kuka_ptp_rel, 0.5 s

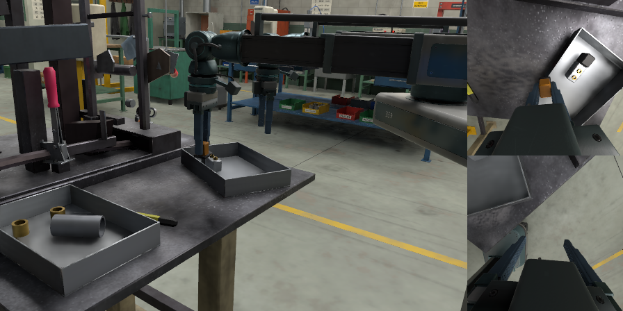R joints 35 19 34 0 -90 -36, 420 -434 833, 0 0 -100, 0 -100 0, 80. L joints -33 131 157 0 -90 1, 627 -206 833, 0 0 -100, -54 -84 0, 21. Torso joints 583. Camera 706 717 1109, -16 -94 -30, -99 16 4

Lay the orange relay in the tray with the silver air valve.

L: PTP_REL {A1 -3.43, A2 -24.1, A3 -24.5, A4 0.02, A5 0.00, A6 3.43}
L: GRIP(18.1)
